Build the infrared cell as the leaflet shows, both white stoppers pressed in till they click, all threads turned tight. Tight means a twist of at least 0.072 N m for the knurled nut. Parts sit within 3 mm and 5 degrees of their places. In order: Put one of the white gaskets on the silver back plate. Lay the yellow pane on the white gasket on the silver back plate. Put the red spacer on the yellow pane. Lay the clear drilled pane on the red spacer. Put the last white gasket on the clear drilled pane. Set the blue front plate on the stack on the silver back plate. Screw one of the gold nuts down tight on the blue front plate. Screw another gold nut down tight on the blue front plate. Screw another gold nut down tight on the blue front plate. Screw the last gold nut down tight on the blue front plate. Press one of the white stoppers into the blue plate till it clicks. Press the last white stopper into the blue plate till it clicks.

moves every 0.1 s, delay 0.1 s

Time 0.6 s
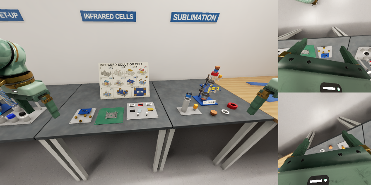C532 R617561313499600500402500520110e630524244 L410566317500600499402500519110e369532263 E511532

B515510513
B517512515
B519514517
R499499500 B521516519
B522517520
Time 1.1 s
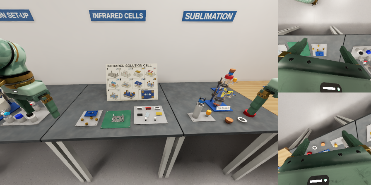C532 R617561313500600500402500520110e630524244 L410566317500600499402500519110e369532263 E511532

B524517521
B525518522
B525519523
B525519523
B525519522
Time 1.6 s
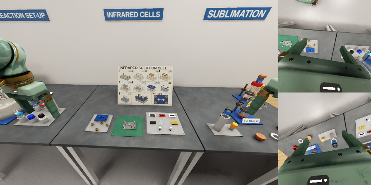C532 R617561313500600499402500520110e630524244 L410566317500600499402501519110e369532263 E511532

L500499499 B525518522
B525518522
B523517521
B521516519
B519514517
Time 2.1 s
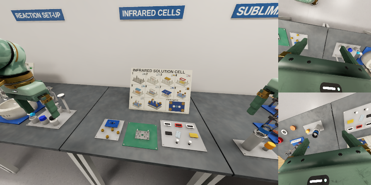C532 R617561313500600499402500520110e630524244 L410566317500600499402501519110e369532263 E511532

B517513515
B515511513
B513509511
B510507509
B507505506
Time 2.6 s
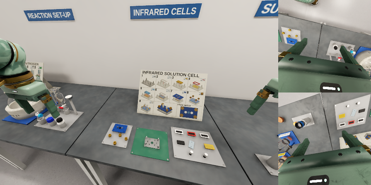C532 R617561313500600499402500520110e630524244 L410566317500600499402501519110e369532263 E511532

B504503504
hold
hold
hold
hold
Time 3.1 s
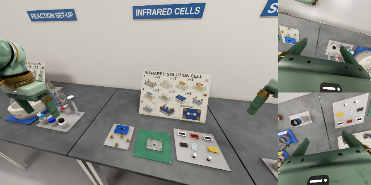C532 R617561313500600499402500520110e630524244 L410566317500600499402500519110e369532263 E511532

hold
E497505
E484525
E468550
E459565
E463558
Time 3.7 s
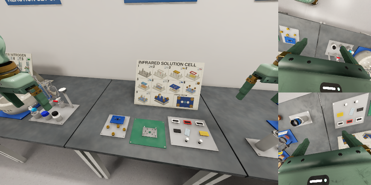C541 R607557326500600499400500509110e628521259 L401562309500600499400500509110e366528250 E505542

hold
hold
hold
hold
hold
hold
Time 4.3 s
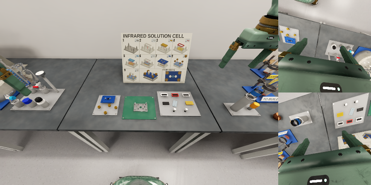C549 R599555336500600499400500501110e625518271 L395560302500600499400500501110e365526241 E501549

hold
R492500501500494500460 L508500504500506500460
R481502502501486500460 L518502509501513500460
R470504504501478500460 L528504515501520500460e506491522
R461506504500471500463 L538505519500527500500
R452509506500464500500 L547508523500534500460
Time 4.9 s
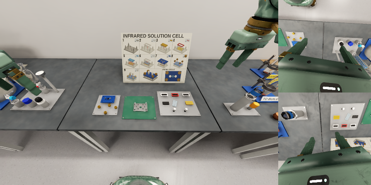C549 R587557338500600500405500470038e622519276 L407561308500600499404500530078e368521251 E501549

R447512507500460500500 L551509525501537500484
R445514506500459500500 L553512526501538499500
R445518505500459500500 L554514527500539499500
R449523506500461500500 L552517526500538499500
R451528506500463501500 L552521525501537499500
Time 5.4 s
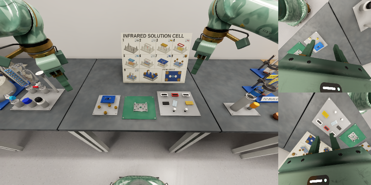C549 R557566341501600500453500411033e608526291 L435568323499600499448501585062e382516276 E501549

R457535505500468501500 L548527523501535499500
R464542503501473500500e477538515 L544534520501532499500
R475548502501481500500 L534543516501524499500e525524526
R484552501501488500500 L524550511501517499500e518529518
R493545501501494500500 L512545506501510499500
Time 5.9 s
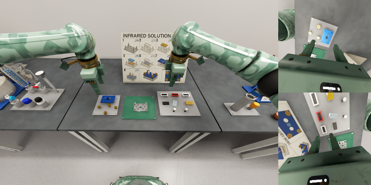C549 R539590343500600500498500400033e596546298 L455590333500600499497501600062e397528293 E501549

R498535500 L504535502
R501523499 L501523500502501500500
R501514499 L500514500
R501507499 L499507500
R501503500 L499504499
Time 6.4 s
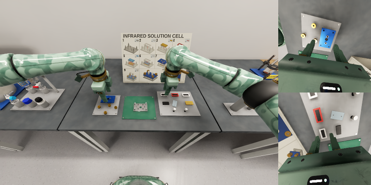C549 R539603343500600500499500400033e595554297 L456602334500600500501500600062e398536294 E501549

hold
hold
R500499499
hold
hold
hold
R500499499
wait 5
R500504501
R499510503
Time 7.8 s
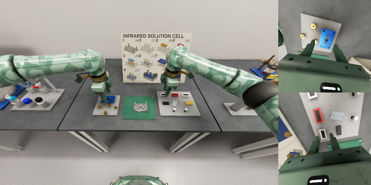C549 R539603343500600500499500400033e595554297 L456602334500600500501500600062e398536294 E501549

R499512503
R499511502
R499509501
R500507500500500500500
R500503499
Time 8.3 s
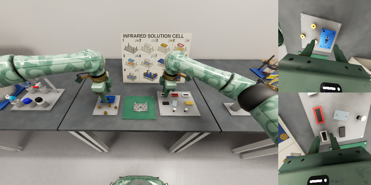C549 R538609345500600500499500400033e593558296 L456602334500600500501500600062e398536294 E501549

R500501499
hold
R500500500
R500500500500500500487
hold
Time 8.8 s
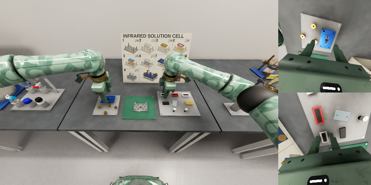C549 R538610345500600500499500400033e593558296 L456602334500600500501500600062e398536294 E501549

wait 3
R500499499500500500497
hold
hold
R499493500
R497486498
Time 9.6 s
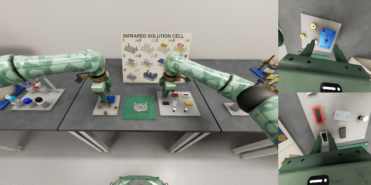C549 R538609344500600500499500400023e593558296 L456602334500600500501500600062e398536294 E501549

R489482493
R480483488
R470486483
R464490479
R462494477
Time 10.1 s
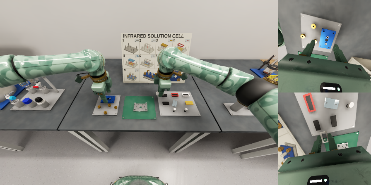C549 R526601337501600500499500400023e588552300 L456602334500600500501500600062e398536294 E501549

R461496476500500501500
R461499477
R462501478e474503506
R469504482
R478506486
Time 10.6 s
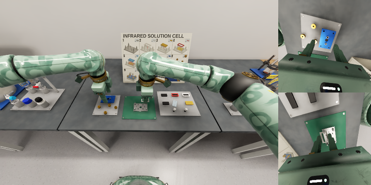C549 R506601325501600500499500400023e576552303 L456602334500600500501500600062e398536294 E501549

R488507491
R495507496
R498505499
R499502499
R500501499
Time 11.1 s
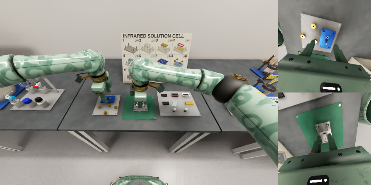C549 R503605323500600500499500400023e573554303 L456602334500600500501500600062e398536294 E501549

hold
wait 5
R501500500
R501502499
R502504499
R502505499
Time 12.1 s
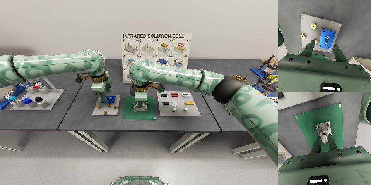C549 R503606323500600500499500400023e573555303 L456602334500600500501500600062e398536294 E501549

R502505499
R501505500
R500505500
R500505499
R500505499
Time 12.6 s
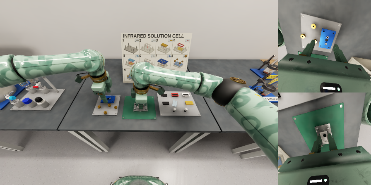C549 R503609323500600500499500400023e574557303 L456602334500600500501500600062e398536294 E501549

R501506500
R500505500
R500503499
R500501499
hold
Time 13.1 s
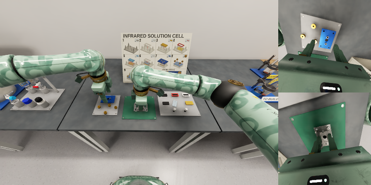C549 R504611323500600500499500400023e573558302 L456602334500600500501500600062e398536294 E501549

hold
hold
R500499499500500500506
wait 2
R500499500
R500498500
R500492500
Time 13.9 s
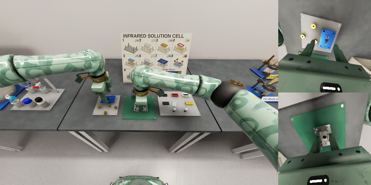C549 R504611323500600500499500400029e573558302 L456602334500600500501500600062e398536294 E501549

R502485500
R510481500
R521480501500500500505
R535485503
R546491504
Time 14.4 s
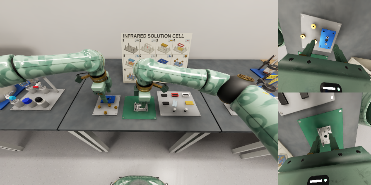C549 R510603323500600500499500400034e582552302 L456602334500600500501500600062e398536294 E501549

R550495504e542501486
R550497504e539502483
R550498504500500499500e538500481
R550498503e535499479
R550500503 L500499499
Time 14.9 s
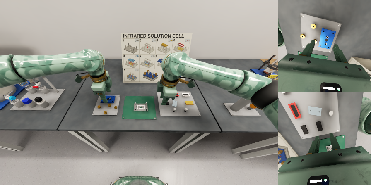C549 R537600326500600500499500400034e605552292 L456602334500600500501500600062e398536294 E501549

R551501504
R550503504500500499500
R548504504
R540505503
R529507502
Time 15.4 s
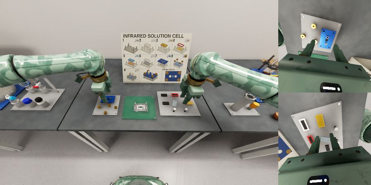C549 R564602329499600500499500400034e619552279 L456602334500600500501500600062e398536294 E501549

R517507501500500499500
R508507500
R503505500
hold
R499501499
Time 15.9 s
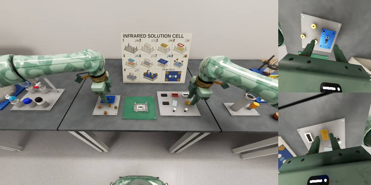C549 R571606329500600500499500400034e621553276 L456602334500600500501500600062e398536294 E501549

hold
hold
hold
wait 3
R501503500
R501507500
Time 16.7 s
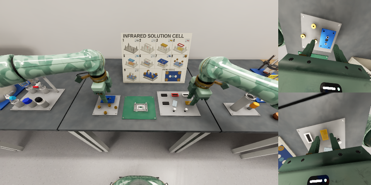C549 R571606329500600500499500400034e621554276 L456602334500600500501500600062e398536294 E501549

R500508500
R499506499
R500504499
hold
R500500500
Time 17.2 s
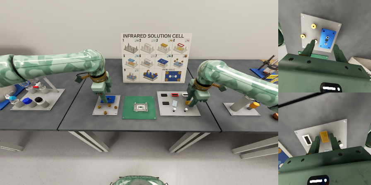C549 R571610329500600500499500400034e621556276 L456602334500600500501500600062e398536294 E501549

R500500500500500500486
hold
hold
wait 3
R498493499
R494486499
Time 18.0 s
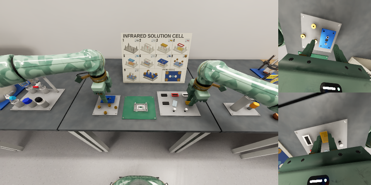C549 R571609329500600500499500400023e621555276 L456602334500600500501500600062e398536294 E501549

R483484498
R471485497
R461488496
R455492496500500501500
R452494496
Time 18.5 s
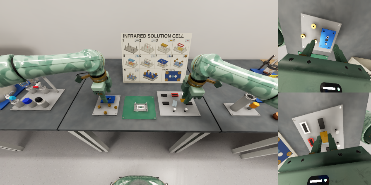C549 R556602328501600500499500400023e613552285 L456602334500600500501500600062e398536294 E501549

R452496496
R452497495e468502522
R452498495
R452499495500500501500
R452499495
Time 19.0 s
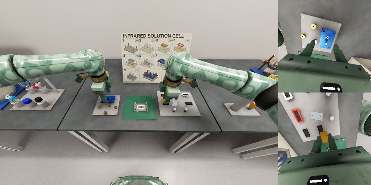C549 R530601326501600500499500400023e595552297 L456602334500600500501500600062e398536294 E501549

R452500495
R454502495
R462504496
R473505497
R484506498500500501500e486509501
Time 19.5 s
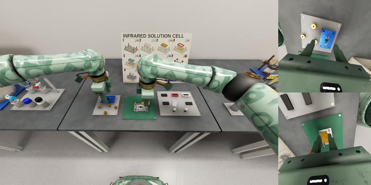C549 R507602323501600500499500400023e576552303 L456602334500600500501500600062e398536294 E501549

R492507498
R497505499
R500502500
hold
hold
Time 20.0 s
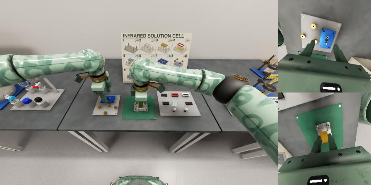C549 R503605323500600500499500400023e574554303 L456602334500600500501500600062e398536294 E501549

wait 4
R500501499
R500503499
R501504499
R501505499
R501505499
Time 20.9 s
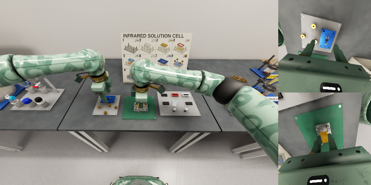C549 R504606323500600500499500400023e574556303 L456602334500600500501500600062e398536294 E501549

R500504500
R500504500
R500505499
R500505499
R500504499
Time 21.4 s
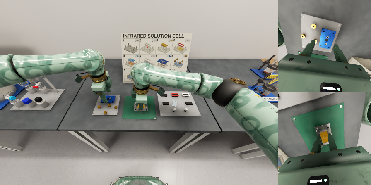C549 R504609323500600500499500400023e574558302 L456602334500600500501500600062e398536294 E501549

R500503499
hold
hold
hold
R500499500500500500510
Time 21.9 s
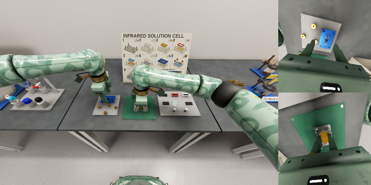C549 R504610323500600500499500400023e574558302 L456602334500600500501500600062e398536294 E501549

R500499500500500500506
hold
hold
R500498499
R500493499
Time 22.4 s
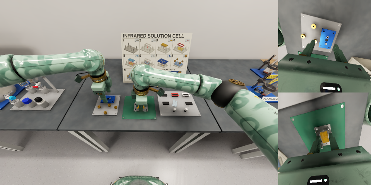C549 R504610323500600500499500400029e574558302 L456602334500600500501500600062e398536294 E501549

R502486500
R510481504
R520481508500500500505
R531486512
R541491517
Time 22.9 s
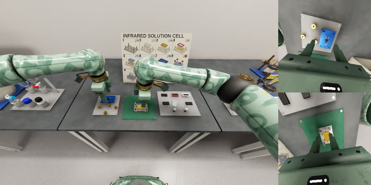C549 R510602325500600500499500400034e581552302 L456602334500600500501500600062e398536294 E501549

R546495519
R547498518e530503488
R546500518500500499500e527505488
R546501519
R546503518
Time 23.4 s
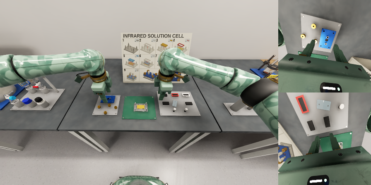C549 R535600336500600500499500400034e597553296 L456602334500600500501500600062e398536294 E501549

R545504517
R536506514
R526508510
R515509505
R506508502
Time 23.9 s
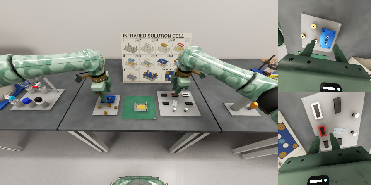C549 R554604344499600500499500400034e605555291 L456602334500600500501500600062e398536294 E501549

R501506500
R500503500
hold
hold
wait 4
R499503499
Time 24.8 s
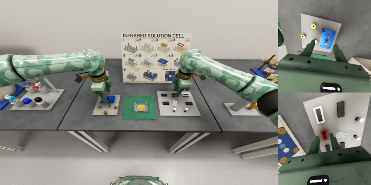C549 R555606344500600500499500400034e604556291 L456602334500600500501500600062e398536294 E501549

R499506499
R499507500
R500506500
R500504499
hold
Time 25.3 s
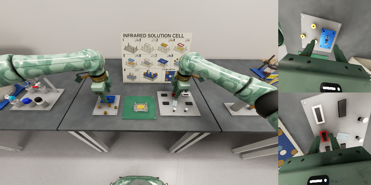C549 R554610344500600500499500400034e604558290 L456602334500600500501500600062e398536294 E501549

R500500500
R500500500500500499486
hold
hold
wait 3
R499492499
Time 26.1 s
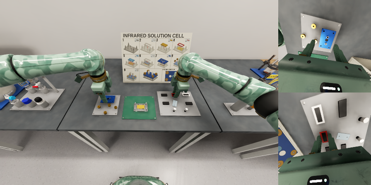C549 R554610344500600500499500400023e604558291 L456602334500600500501500600062e398536294 E501549

R496485498
R486483494
R475484489500500501500
R465487485
R459491483
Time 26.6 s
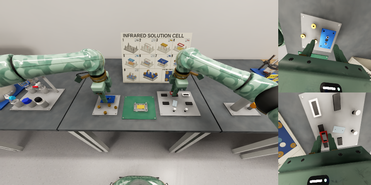C549 R546603341500600500499500400023e601553294 L456602334500600500501500600062e398536294 E501549

R457494482
R456495482
R456497481e473500511
R456498481
R456501481
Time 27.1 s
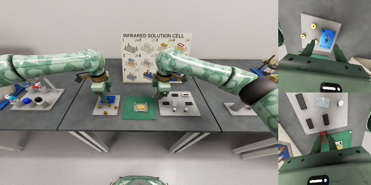C549 R523601331501600500499500400023e587552300 L456602334500600500501500600062e398536294 E501549

R458502482500500501500
R466504485
R475505489
R485506493
R493507497
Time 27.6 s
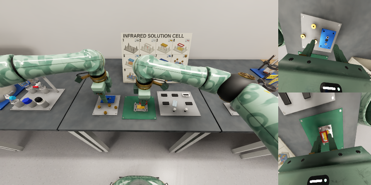C549 R505602324500600500499500400023e575552303 L456602334500600500501500600062e398536294 E501549

R498505499
R500502499
R500501499
hold
hold
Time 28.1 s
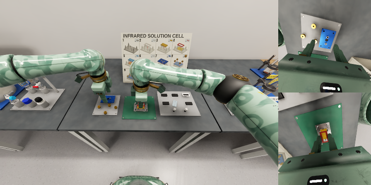C549 R503605323500600500499500400023e574554303 L456602334500600500501500600062e398536294 E501549

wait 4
R500500500
R500503500
R500505499
R500505499500501500500
R500505499
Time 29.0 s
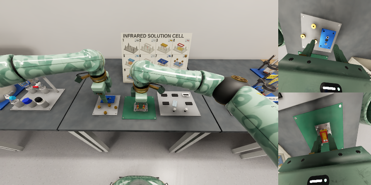C549 R503607323500600500498500400023e574555303 L456602334500600500501500600062e398536294 E501549

R500505500
R500504500
R500504499
R500503499
R501502499
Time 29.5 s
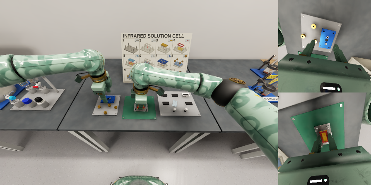C549 R503609323500600500498500400023e573557303 L456602334500600500501500600062e398536294 E501549

R500501500
hold
R500500499
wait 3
R500499500500500500506
hold
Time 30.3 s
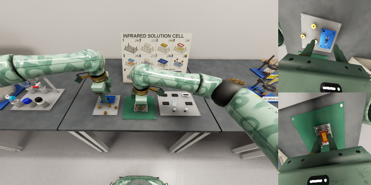C549 R503610323500600500498500400026e573557303 L456602334500600500501500600062e398536294 E501549

R500498499
R500493499
R502487500500498500500
R511482502500492500500e510494500
R523481503500484500505
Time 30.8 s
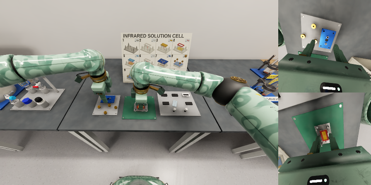C549 R504606323500600500501500400029e576555303 L456602334500600500501500600062e398536294 E501549

R538486504501473500500
R549492506501465499500
R554497507500461499500
R554500507500461499500e538513480
R554503506500461499500e535515477
